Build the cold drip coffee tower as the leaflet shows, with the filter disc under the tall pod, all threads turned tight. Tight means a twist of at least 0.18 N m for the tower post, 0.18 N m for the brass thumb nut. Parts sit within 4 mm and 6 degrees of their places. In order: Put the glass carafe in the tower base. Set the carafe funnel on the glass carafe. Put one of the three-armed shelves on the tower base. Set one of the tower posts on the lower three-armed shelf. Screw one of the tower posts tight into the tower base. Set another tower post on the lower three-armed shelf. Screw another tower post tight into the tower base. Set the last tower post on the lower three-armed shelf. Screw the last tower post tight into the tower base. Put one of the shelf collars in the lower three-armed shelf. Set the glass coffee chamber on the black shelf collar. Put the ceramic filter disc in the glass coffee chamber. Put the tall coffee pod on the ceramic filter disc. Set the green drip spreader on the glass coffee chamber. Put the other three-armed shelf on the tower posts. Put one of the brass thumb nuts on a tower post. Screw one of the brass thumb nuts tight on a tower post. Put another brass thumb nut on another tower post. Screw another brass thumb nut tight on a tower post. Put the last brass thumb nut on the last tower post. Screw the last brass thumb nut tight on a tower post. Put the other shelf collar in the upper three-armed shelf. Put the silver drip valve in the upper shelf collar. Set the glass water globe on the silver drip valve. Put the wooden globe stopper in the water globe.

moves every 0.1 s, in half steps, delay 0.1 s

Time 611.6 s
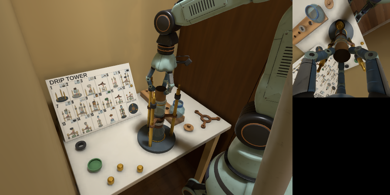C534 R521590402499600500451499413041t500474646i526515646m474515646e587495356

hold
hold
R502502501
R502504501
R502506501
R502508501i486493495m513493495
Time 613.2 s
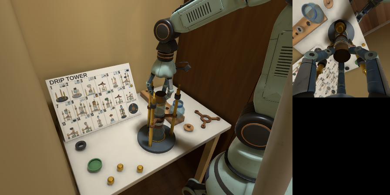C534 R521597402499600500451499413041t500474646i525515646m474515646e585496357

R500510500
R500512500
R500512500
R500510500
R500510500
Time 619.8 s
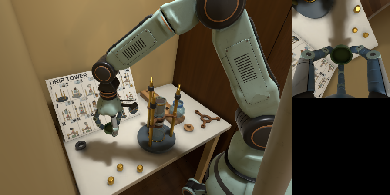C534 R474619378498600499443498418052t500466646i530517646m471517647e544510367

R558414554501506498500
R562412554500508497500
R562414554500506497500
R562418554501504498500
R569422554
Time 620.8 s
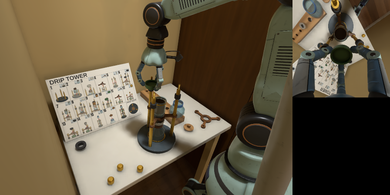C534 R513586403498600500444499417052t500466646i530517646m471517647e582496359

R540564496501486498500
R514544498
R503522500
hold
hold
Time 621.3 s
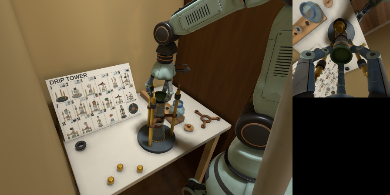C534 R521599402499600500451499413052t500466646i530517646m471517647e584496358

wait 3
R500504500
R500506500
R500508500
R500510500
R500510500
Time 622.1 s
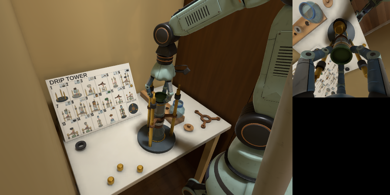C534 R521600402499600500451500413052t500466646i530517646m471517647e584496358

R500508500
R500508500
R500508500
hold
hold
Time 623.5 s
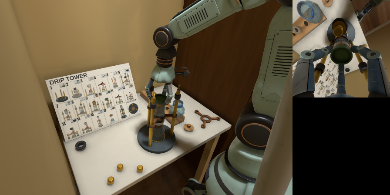C534 R521602402499600500451500413055t500465646i531518647m470518647e583496359

Rt500486500i511507500m488507500
Rt500488500i509505500m489506500
Rt500492500m492504500
Rt500498500m497501500
hold
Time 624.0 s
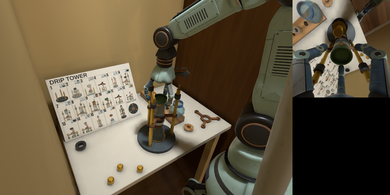C534 R521602402499600500451500413080t500452646i541524647m458524647e583496359

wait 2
R500498500
R506478502
R516452502500504500500
R544450507498510499500
R579466517498514496500
R597498530498516496500
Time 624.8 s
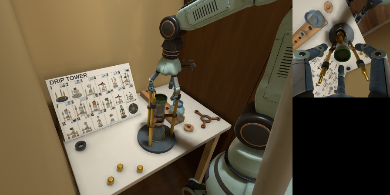C534 R528594404499600499447499415080t500452646i541524647m458524647e588495355

R601528541498516496500
R594552548499512494500
R584568551499508494500
R580576553501506496500
R579578554502506497500
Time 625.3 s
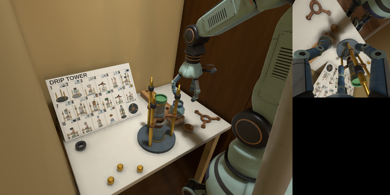C534 R553605416502600497437499422080t500452646i541524647m458524647e586495351

R580580553503506500500
R578578549503506500500
R581578548503506500500
R582580547504504501500
R581582545504504501500
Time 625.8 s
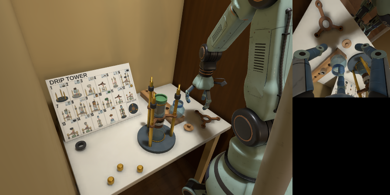C534 R575626430500600498433499426080t500452646i542524647m458524647e578498371

R578584546503504500500
R571588541504504498500
R559588535504504498500
R539574521503502500500
R517554507
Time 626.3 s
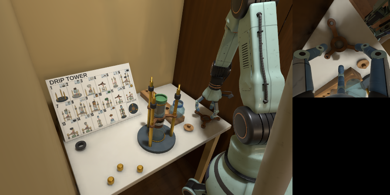C534 R593649441500600499430499428080t500452646i542524647m458524647e582509399

R504530501
R500510500
R500502500
hold
hold
R499516502t500504500i497498500m503499500
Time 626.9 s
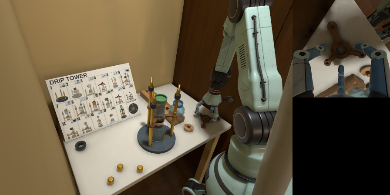C534 R594654441500600500431500428080t500452646i542524647m458524647e583513406

R499530502t500505500i496498500m504498500
R500530503t500505500i496498500m505498500
R502522501t500505500i496498500m504498500
Rt500505500i496498500m505497500
R501504498t500505500i496497500
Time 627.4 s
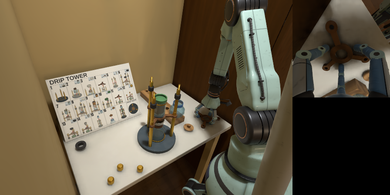C534 R594660442500600500431500428070t500458647i538522647m462522647e583517411

Rt500505500i496498500m504497500
Rt500505500i495498500m505498500
Rt500505500i495498500m505498500
Rt500505500i496498500m505498500
Rt500505500i496497500m505497500
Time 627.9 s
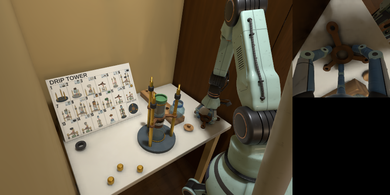C534 R594660442499600500431500428059t500466647i534520647m466520647e584517411

Rt500502499i496498499m504498499
Rt500508497i488493497m511493497
Rt500514495i481489494m519489494
R500498500t500515495i480488493m520488493
R496474499501502498500
R488444496
R467418491500506500500
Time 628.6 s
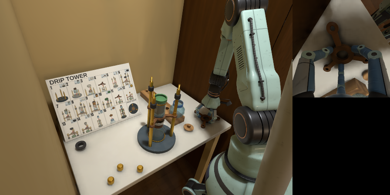C534 R594658442500600500430500429055t500468646i532518646m468518646e583516409

R448406487500510500500
R436404483500510500500
R430404482499512502500
R427406482499512502500
R427410482499512502500
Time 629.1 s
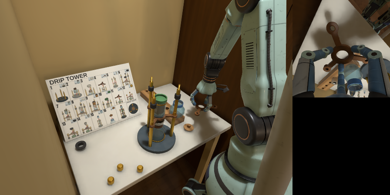C534 R580633438500600501424501435055t500468646i532518646m468518646e578502383

R425410481497512500500
R424408480497512500500
R424410480499510502500
R422410479498506503500
R421410473
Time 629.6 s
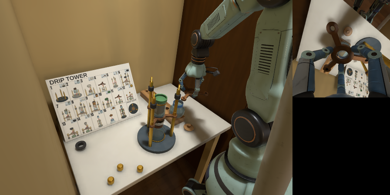C534 R560608432500600502418501443055t500468646i532518646m468518646e580497362

R423414470499498502500
R422418461499494502500
R422422451497488500500
R422434437497482500500
R424446428499480502500
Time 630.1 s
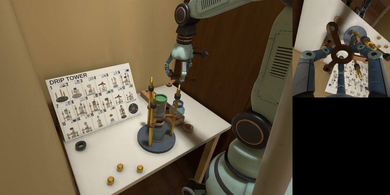C534 R539585422500600501420501440055t500468646i532518646m468518646e585495354

R430468423498480503500
R439488427496484502500
R460510449497490500500
R480524476i480490493m520490493
R493520493
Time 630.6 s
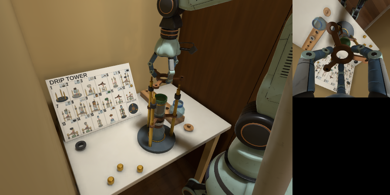C534 R522578404500600501430501429055t500468646i532518646m468518646e590495353

hold
R498500499499498502500
hold
hold
hold
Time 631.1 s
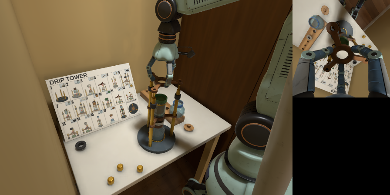C534 R521581403499600500430500428055t500468646i532519646m468519646e590495354

R500502500
R502506501
R502508501
R500510500
R500512500
R500512500
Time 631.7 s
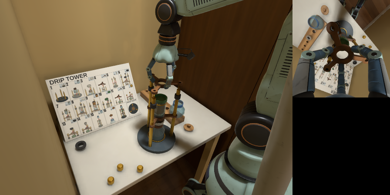C534 R521583403499600500430500428055t500468646i532519646m468519646e589495354

R500510500
R500510500
R500510500
R500510500
R500512500
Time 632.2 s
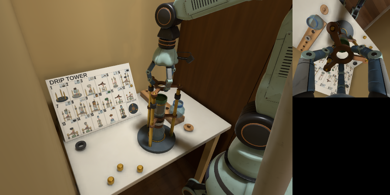C534 R521586403499600500430500428055t500468646i532519646m468519646e589495355

R500512500
R500510500
R500510500
hold
hold
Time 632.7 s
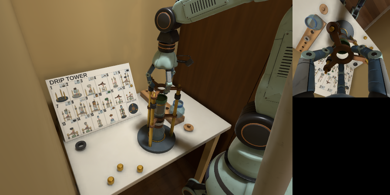C534 R521588403499600500430500428056t500467646i533519646m467519646e588495355

Rt500511497i485493496m515492496
Rt500504499i495497499m505497499
Rt500499500i501500500m499500500
Rt500497500i503501500m497502500
Rt500495500i504502500m496502500
R500502500t500487500i508505500m492505500
Rt500489500i506504500m494503500
Rt500493500i503502500m497502500
hold
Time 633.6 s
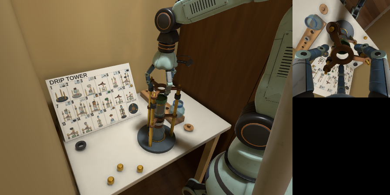C534 R521589403499600500430500428076t500455646i540523646m460523646e588495355

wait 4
R500494500
R500486500
R500478500
R500476500
R501484498
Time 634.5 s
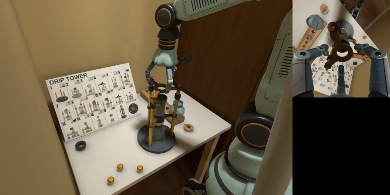C534 R521585403499600500430500428076t500454646i540523646m460523646e588495355

hold
hold
hold
R486488485500488500500t500512500i490494500m510494500
R469478468501470498500
R451486445501450498500t500512500i490494500m510494500
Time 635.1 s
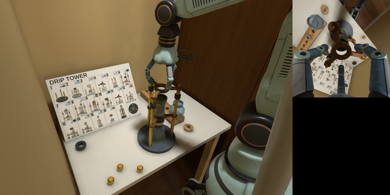C534 R520583401499600500433500426072t500457646i539522646m461522646e589495354

R437504430501436498500t500505500i491495500m509495500
R436530425501434498500t500504500i496498500m504498500
R443552425500438500500t500503500i496498500m504498500
R460576429500452500500t500504499i496498499m504498499
R476592434499466502500t500502500i498499500m502499500
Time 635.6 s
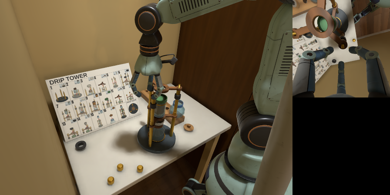C534 R505587383501600503482503402046t500469646i527515646m473516646e584496360

R488600437499478502500t500505499i494496498m507496498
R499604440499486502500t500499500i501500500m499500500
R503608441499484502500t500499501i501501501m499501501
R504610446498478503500
R504612456496468502500
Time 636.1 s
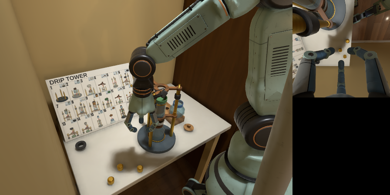C534 R502614366500600503505503400039t500472646i524513646m476514646e570498362

R502612467496460499500
R500612476496456499500
R500604486497460500500
R501580496499476502500
R503552500499490502500
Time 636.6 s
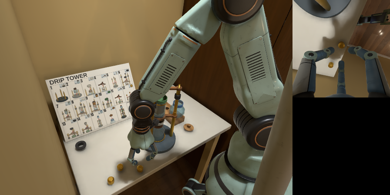C534 R502644358500600500539500408042t500471647i525515647m475515647e547508362

R502524501
R502508501
hold
R500500500
hold
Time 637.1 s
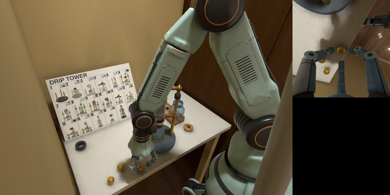C534 R502651357500600500543500410042t500471647i525515647m475515647e542511362

hold
R500520500t500506500i495497500m505497500
R500540500
R500540500t500506500i495497500m505497500
R500526500t500506500i495497500m505497500
R500514500t500506500i495497500m505497500
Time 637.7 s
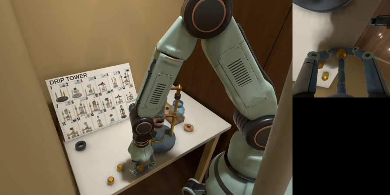C534 R502658357500600500543500410030t500478647i520512647m480512647e536515363

Rt500506500i495497500m505497500
Rt500501500i495497500m505497500
Rt500504498i496498498m504497498
Rt500509496i490494494m510494494
Rt500514493i484491490m516491490
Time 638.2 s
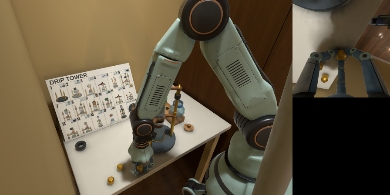C534 R502659357500600500543500410022t500482647i517510647m483510648e535516363

R500496500t500514493i484490490m517490490
R500468500500506500500i484491491m516490491
R500434503500516500500
R501406508500536500500
R498390516500554500500
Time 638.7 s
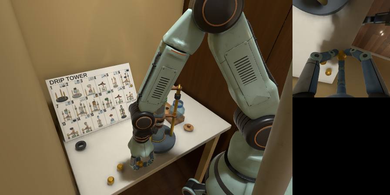C534 R502649358499600500535500406020t500483646i516509646m485510646e541512362

R497386525500558500500
R493384534498556499500
R490388545498544499500
R489388553501530498500
R487388560501518498500
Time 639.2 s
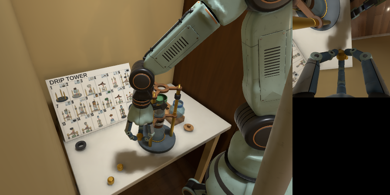C534 R500618367499600500488499401020t500483646i516509646m485510646e566500362

R486394564
R489398571501494498500
R493402579501482498500
R503410586500468500500
R514422594500454500500
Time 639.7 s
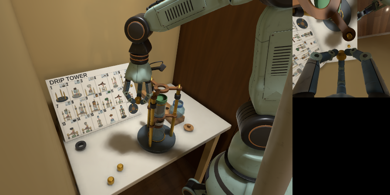C534 R498589386499600500492499400020t500483646i516509646m485510646e576497362

R531440598501440498500
R542456599503430500500
R548474591503430500500
R547486583503436500500
R531506557501456498500
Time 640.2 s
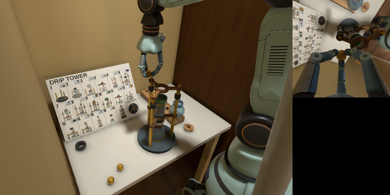C534 R508576411499600499549500413020t500483646i516509646m485510646e578497362

R513522529501478498500m515489491
R505520511503490500500
hold
hold
hold
